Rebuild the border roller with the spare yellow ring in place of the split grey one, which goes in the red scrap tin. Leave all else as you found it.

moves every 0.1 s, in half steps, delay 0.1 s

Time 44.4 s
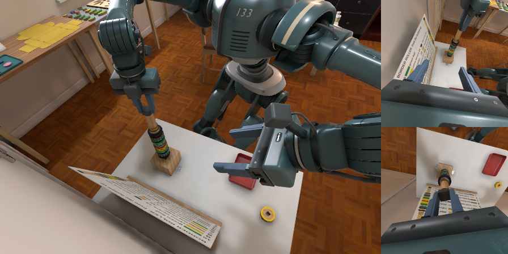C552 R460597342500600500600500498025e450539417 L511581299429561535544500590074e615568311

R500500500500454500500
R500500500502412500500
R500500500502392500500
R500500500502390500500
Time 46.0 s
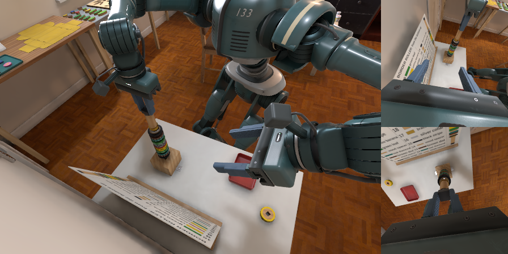C552 R460597342500600500407500537025e447549416 L511581299429561535544500590074e615568311

R500482502500496500500
R502484500
R500490500
hold
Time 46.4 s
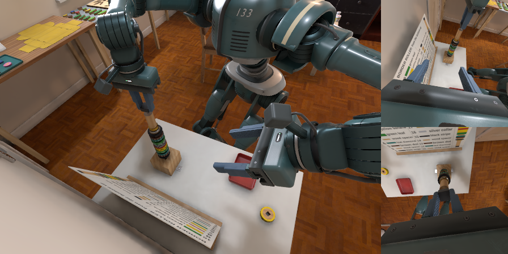C552 R460594342500600500404500527025e447548416 L511581299429561535544500590074e615568311

hold
R500500500
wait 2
R502488500
R506476499500502500500
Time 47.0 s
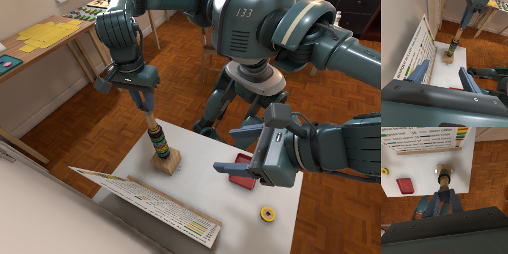C552 R460593342500600500404500527025e447547416 L511581299429561535544500590074e615568311

R518468500500508500500
R534472503502516502500e517474495
R556490505502526502500
R570516508502534502500
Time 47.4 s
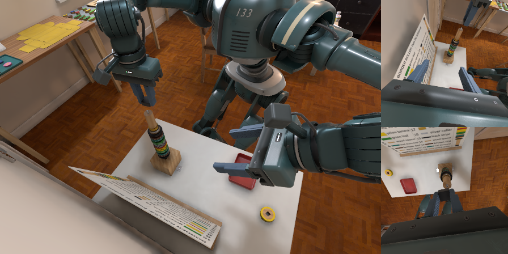C552 R464587342499600500406499533025e449544415 L511581299429561535544500590074e615568311

R573546511502542502500
R569570514501548504500 L500500500
R558588514501550504500
R549594512499548504500
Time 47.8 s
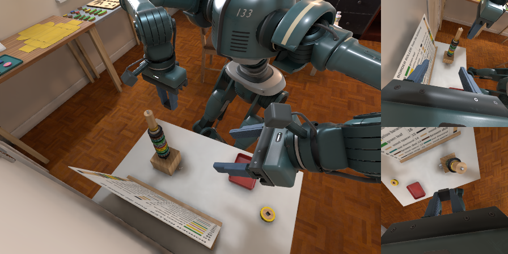C552 R479596345497600502420496559025e452544413 L511581299429561535544500590074e615568311

R540598512497546504500
R536602511497546504500
R531604510498548502500e507534483
R527604509498548502500
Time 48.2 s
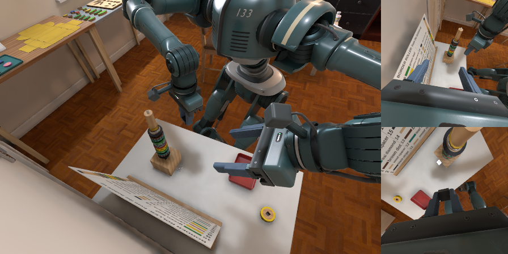C552 R488617347494600502445495583025e452551410 L511581299429561535544500590074e615568311

R520602510496548501500
R518604510496548501500
R514608509496552501500
R511606508496554499500
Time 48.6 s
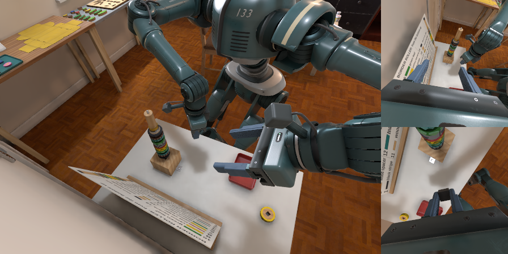C552 R493639349494600503478496597025e455560406 L511581299429561535544500590074e615568311

R507606507495556497500
R504602509495558497500
R500590508495554495500
R499574506495544495500e496564511
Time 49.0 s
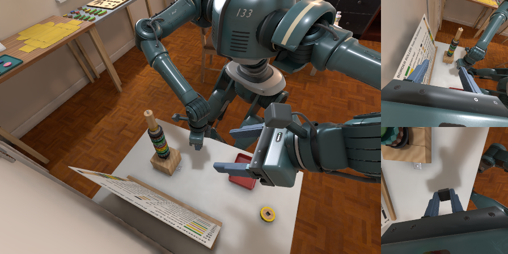C552 R495662351497600502519499598025e456573404 L511581299429561535544500590074e615568311

R497564504496532497500e500558510
R498558502498520498500e507548506
R500544500
R500528502
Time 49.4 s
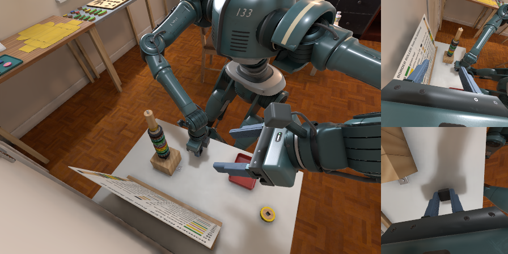C552 R494677352500600500543500590025e457585406 L511581299429561535544500590074e615568311

R500512500
R500504500500500500500
hold
hold
R500502500500500500519
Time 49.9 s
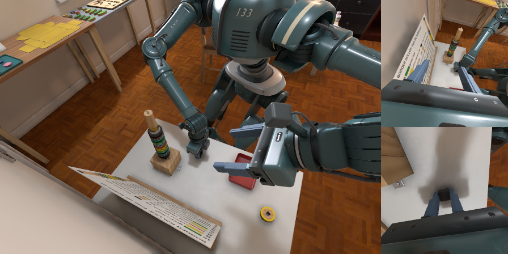C552 R494680352500600500544500590025e458587406 L511581299429561535544500590074e615568312

R500500500
hold
R500496500
R500486500
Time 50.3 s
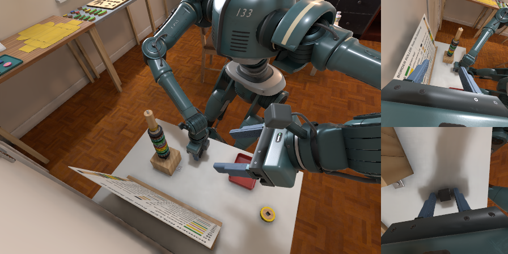C552 R494680352500600500544500590044e457588406 L511581299429561535544500590074e615568311

R500472500500502500500
R498454500500512502500
R496438497500528502500
R497426495502548502500
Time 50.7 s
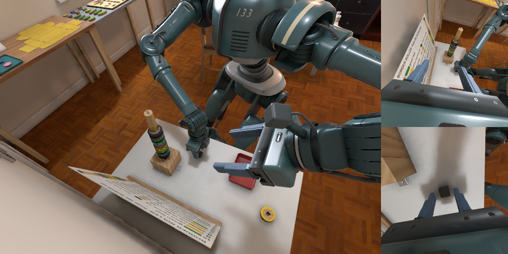C552 R494674352500600500547500588044e456584406 L511581299429561535544500590074e615568311

R495416495501566504500
R493406494499578506500
R491398494499586506500
R489394492499592504500
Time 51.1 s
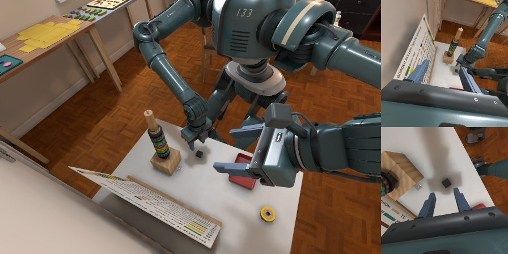C552 R493657351497600500581502559044e453573406 L511581299429561535544500590074e615568311

R488394489497594504500
R484394489495594503500
R482396488495594503500e505432507
R480400488497594504500
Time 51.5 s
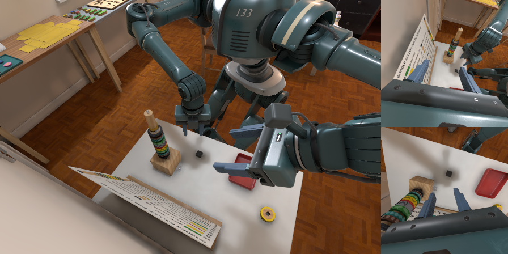C552 R491634349495600501600505495044e452559408 L511581299429561535544500590074e615568311

R478402487497594504500
R474408489495594503500
R470412488493596503500
R468420487494594501500
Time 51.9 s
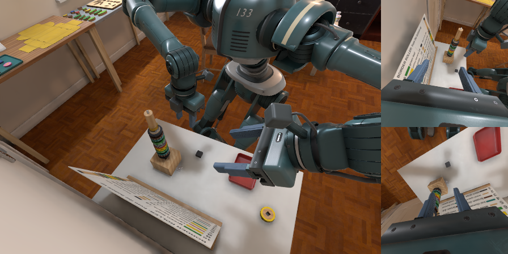C552 R486613346494600502573506432044e453546410 L511581299429561535544500590074e615568311

R466428489496592499500
R460436488496594499500
R457444489494596501500
R453458491494594499500
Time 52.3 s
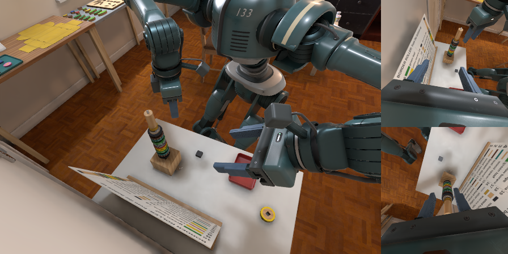C552 R478597344496600502512503401044e455538413 L511581299429561535544500590074e615568311

R448468494495594497500
R446482495496592497500
R447496498496588497500
R456508497498570498500
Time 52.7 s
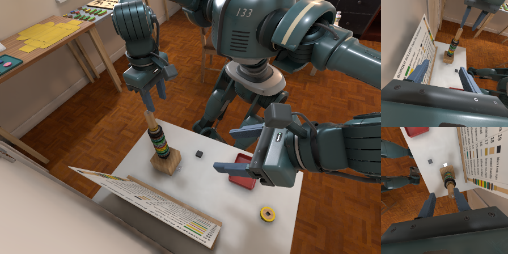C552 R468590342498600501445500416044e454535416 L511581299429561535544500590074e615568311

R465520499498548498500
R482548500500526500500
R494576501500510500500
R500592500
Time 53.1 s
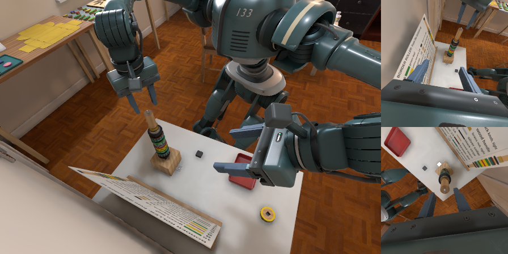C552 R460595342500600500418500443044e452537417 L511581299429561535544500590074e615568312

R500590500
R500570502
R500544500
R500520500
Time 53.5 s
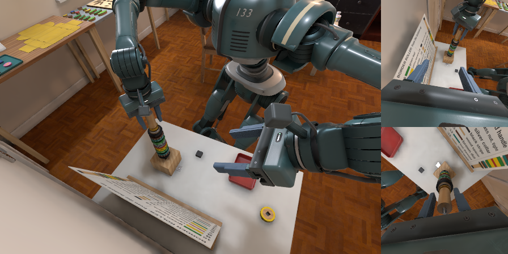C552 R460613342500600501417501444044e449544415 L511581299429561535544500590074e615568312

hold
hold
hold
hold
R498500500500500500477
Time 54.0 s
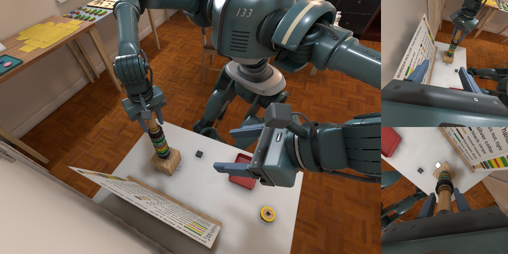C552 R460615342500600500417500444044e449545415 L511581299429561535544500590074e615568311

R498502500
hold
hold
hold
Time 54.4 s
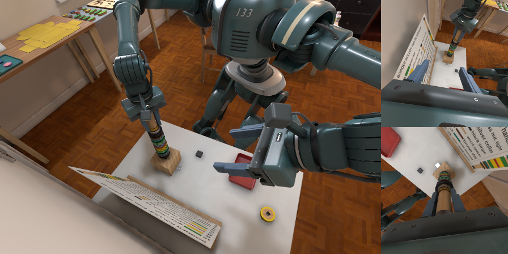C552 R460615342500600500417500444030e449545415 L511581299429561535544500590074e615568311

R500500500500494500500
R500500500500456500500
R500500500500414500500
R500500500500394500500
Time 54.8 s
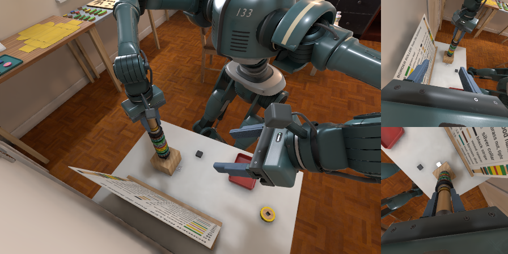C552 R460615342500600500432500427029e449546415 L511581299429561535544500590074e615568311

R500500500500390500490
R500500500500388500500
R500500500500390500500
R500500500502392500500
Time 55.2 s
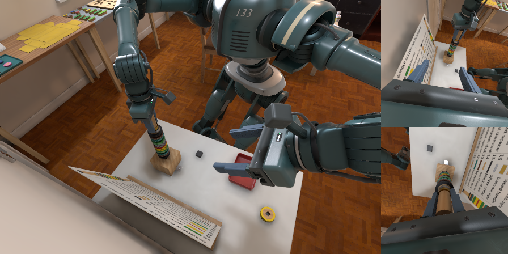C552 R460615342500600500506500400029e447549415 L511581299429561535544500590074e615568311

R500500502502392498500
R500500502502390498500
R500500502502388500500
R500500500502390500500
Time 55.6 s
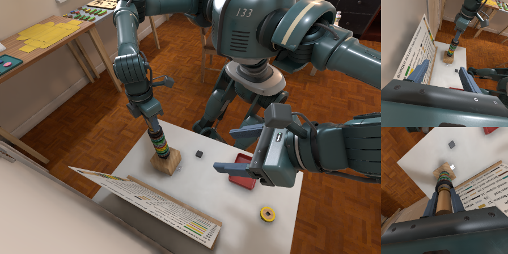C552 R460615342500600500576500436029e446552416 L511581299429561535544500590074e615568311

R500500502502390500500e500502500
R500500502502392500500
R500502502502390500500
R500502500502390500500
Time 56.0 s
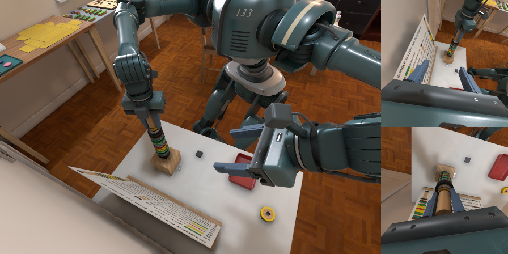C552 R460615342500600500599500510029e445554416 L511581299429561535544500590074e615568311

R500502500502388500500
R500502500502390500500
R500502502502390500500
R500502502502390500500
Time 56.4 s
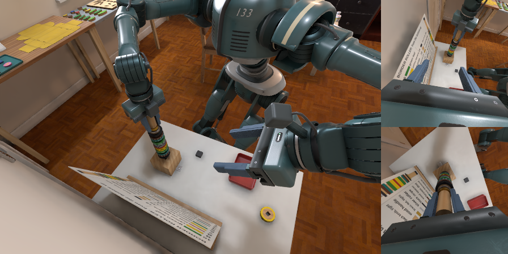C552 R460615342500600500560500580029e445556416 L511581299429561535544500590074e615568311

R500502502502390500500
R500502500502390498500
R500502500502390498500
R500502502502390500500
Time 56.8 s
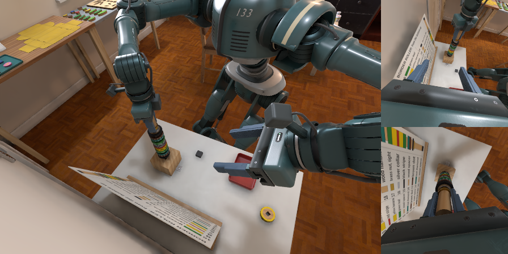C552 R460615342500600499483501599029e444558416 L511581299429561535544500590074e615568311

R502502502502390500500
R500502502502390500500
R500502500502390500500
R500502500504390501500
